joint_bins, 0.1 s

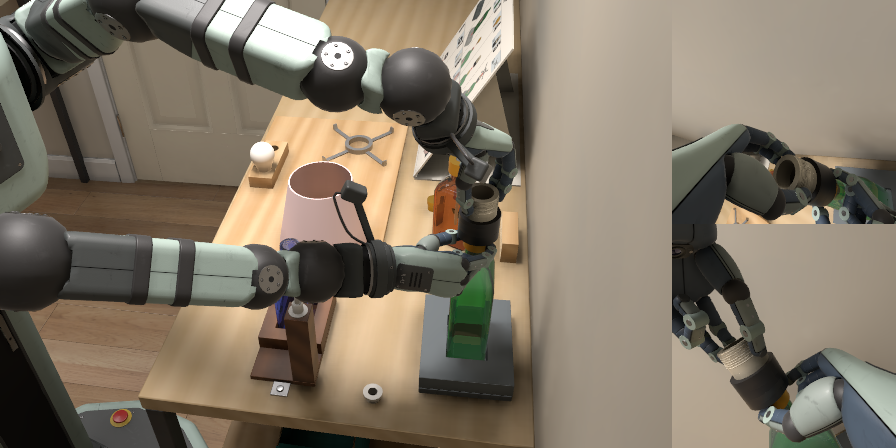R joints 89 -17 47 45 -8 23 30, 662 244 988, 25 95 -20, 97 -25 -1, 14, tips 13 22 104, 13 59 105, 5 38 53, -8 36 46. L joints 123 -18 -19 56 18 -56 57, 664 249 1052, 1 1 -100, -40 -92 -1, 30, tips 13 -17 104, 20 -60 105, 5 -60 105, -8 -36 47. Torso joints 726. Base. Camera 829 -372 1545, -38 67 -64, 89 46 -5

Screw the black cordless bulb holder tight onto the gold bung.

128 128 128 128 128 128 128 0 128 128 128 128 128 128 128 128 128 128 128 128 137 130 132 143 118 147 117 48 128 128 128 128 128 128 128 128 128 128 128 128 128 128 128 128
